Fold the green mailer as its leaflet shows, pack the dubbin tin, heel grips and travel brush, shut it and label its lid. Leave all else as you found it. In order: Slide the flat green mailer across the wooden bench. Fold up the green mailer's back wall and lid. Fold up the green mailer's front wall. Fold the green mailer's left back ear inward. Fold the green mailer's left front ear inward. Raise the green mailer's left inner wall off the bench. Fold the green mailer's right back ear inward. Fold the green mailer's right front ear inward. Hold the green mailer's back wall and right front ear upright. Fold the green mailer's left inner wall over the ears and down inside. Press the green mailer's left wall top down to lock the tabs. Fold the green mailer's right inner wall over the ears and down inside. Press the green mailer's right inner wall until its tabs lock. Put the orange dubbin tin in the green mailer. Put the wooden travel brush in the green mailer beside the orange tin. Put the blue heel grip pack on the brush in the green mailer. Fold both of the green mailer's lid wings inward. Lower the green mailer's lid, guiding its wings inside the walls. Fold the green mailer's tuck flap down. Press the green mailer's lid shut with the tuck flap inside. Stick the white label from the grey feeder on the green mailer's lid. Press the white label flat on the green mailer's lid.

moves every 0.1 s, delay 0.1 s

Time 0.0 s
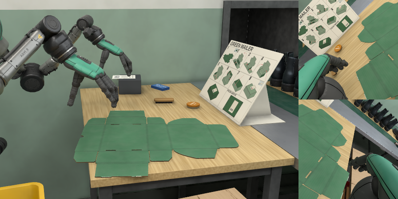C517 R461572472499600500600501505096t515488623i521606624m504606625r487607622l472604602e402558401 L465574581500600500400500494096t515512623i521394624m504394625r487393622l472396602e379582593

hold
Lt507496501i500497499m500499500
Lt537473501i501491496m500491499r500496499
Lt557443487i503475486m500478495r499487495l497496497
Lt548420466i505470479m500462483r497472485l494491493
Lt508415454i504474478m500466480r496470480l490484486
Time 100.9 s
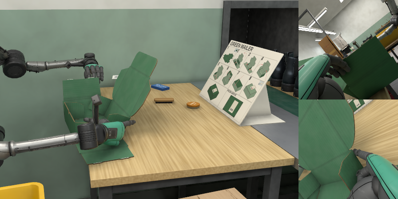C517 R464607520464521591593521531096t520473616i531634607m506540563r490538559l478538554e380590441 L440591592518573434481568571068t515494624i521412625m505411626r488411622l473411609e356571608

Rt490499498i502495504
Rt494497498i503494504
hold
hold
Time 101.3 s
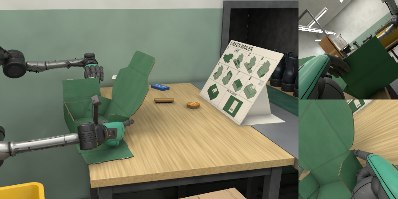C517 R464607520464521591593521531096t509473615i533629611m506540563r490538559l479538554e380590441 L440591592518573434481568571068t515494624i521412625m504411626r488411622l473411609e356571608

hold
L497494508t500504501i500497500m499497500r500497500l500495498
L494487516t500509500i500491500m499490499r500492500l500492497
L492484520t501514500i500487500m499483499r500487500l500490496
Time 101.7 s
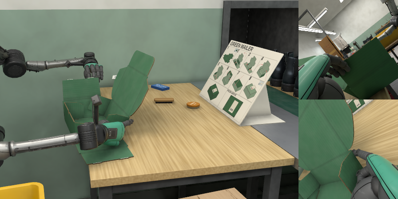C517 R464607520464521591593521532096t509472615i534628611m506540563r490538559l479538554e380590441 L439590594518573434481568571072t514497624i521410626m504410626r488409622l473410609e356570608

L492486518501498501500t501514498i500489499m500480498l499488494
L493491507504489507500i500493499m500485499r500492500
L494495496508479513500i500497499m501497500r500495500l499494497
L495495489511475515500t500501500m501504501
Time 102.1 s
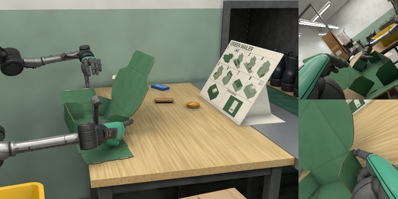C517 R464607520464521591593521532096t509472615i534628611m506540563r490538559l479538554e380589441 L436585599520577439469564571096t515512623i521397625m503388624r488395622l473400604e351569612

L496493487512474515500m500505501
Rt502499500i502497502 L498493483512473515500
Ri503494504 L499492478512473514500
Ri503492505 L499494468511473512500m500501500
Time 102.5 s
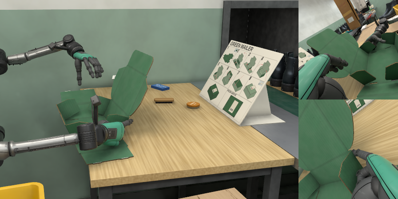C517 R464607520464521591593520531096t508471614i535627612m506540563r490538559l479538554e379590441 L435583594519591462431540561096t515512623i521394624m504393625r488393622l472395602e333570615

Ri502494503 L499496459511472511500
Ri501497501 L497500450509471510500
Ri500501500 L496502445508470508500e515517485
Ri500502499 L495505442507469507500e529530469
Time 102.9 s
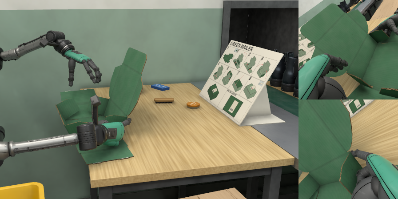C517 R464607520465521591593520531095t509471614i537622615m506540563r490538559l479538554e379590441 L434583576515598484407519532096t515512623i521394624m504394625r488393622l472395602e328566618

Ri500499500 L496506441507468507500
Ri500495502 L495508440507468507500
Ri500499500 L495512442506470507500
Ri501503498 L498524457504481505500
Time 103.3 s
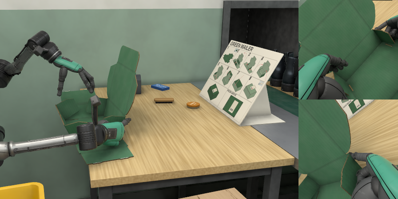C517 R464607520465521591593520531094t509471614i537620617m506540563r490538559l479538554e379590441 L431586551508600498401508488096t515512623i521394624m504394625r488393622l472395602e344580601

Ri501504497l500500501 L503537475
Ri501504497 L504546491
Rl500499501 L503548498
Ri500502498 L504542502e486501505
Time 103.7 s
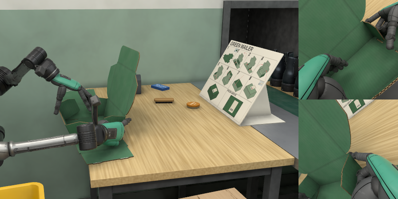C517 R464607520465521591593520531095t509471614i537622615m506540564r490538559l479537554e379590441 L432602542505600501403505477096t515514622i521394624m504394625r488393622l472395602e348585590

L505532503
Rl499500501 L504522502t499498501
Ri501502498 L502516502
L501511502
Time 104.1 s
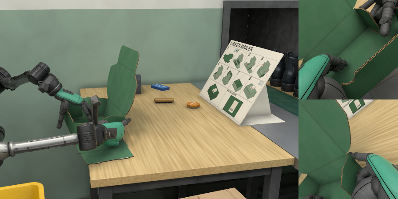C517 R464607520465521591593520531095t510471614i537622616m506540564r490538559l478537555e379590441 L433613542505600501403505477096t515513623i521394624m504394625r488393622l472395602e344585591

Ri501502498l500500501 Lt500498501
Ri501502498
hold
L502506502m500499501
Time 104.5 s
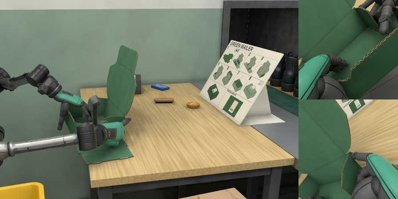C517 R464607520465521591593520531095t510471614i537621616m506540564r490538559l478537555e379590441 L433614542507600502403507477096t515512623i521394624m504394625r488394622l472395602e343585591

R501502500501501501500 L504505503500501502500
R503502499501503501500 L507505505500503502500
R504503499500505501500 L510506507500505502500
R504503499500506501500 L511505507500506503500
R503502499501506501500 L510505507499506503500
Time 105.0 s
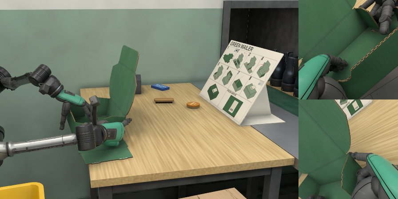C517 R465607520468521593594520528095t510471614i537621616m506540564r490538559l478537555e378590442 L435614543508600502402508482096t515512623i521394624m504395625r488394622l472395602e344585592

R503502498501506501500i501503497 L510506506499505503500m501497501
R502503499500505501500 L509506506500505503500
R502503499500504501500 L507506505500504503500
Ri501504497l500499501 L505506503
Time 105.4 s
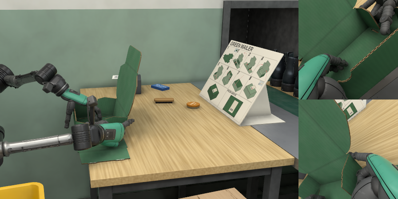C517 R466607519476521595596520520095t510471614i537621616m506540564r490538559l478537556e375590442 L439614545508600501401508489096t515512623i521394624m504395626r488394622l472395602e345583594

R501503500501501501500 L503506502500501503500
Lm500496500
Rl500500501 Lt500501500
R500502500500500502500
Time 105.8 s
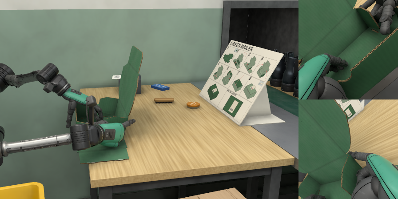C517 R467607519478521595596520518096t510471614i538623615m506540564r490538559l478536556e374590443 L440614546508600501401508492096t515512623i521394624m504394626r488394622l472395602e346583595

R500498500499500507500 Lm500497500
R501493500498500512500i500503498
R502489500498500514500i500497502l500502498 Lt501499500
R503489499497499513500i500496502 Lm499500500
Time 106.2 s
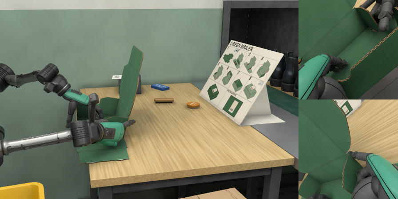C517 R467606519476521595594529517096t510471614i538624614m506540564r490538559l478536557e376590441 L440614546508600501401508492096t515513623i521394624m504392625r488394622l472395602e346583595

R506491496498495511500 Lt500499500
R510492492499491508500
R509495493499493505500 Lm500501500
Lm500502501
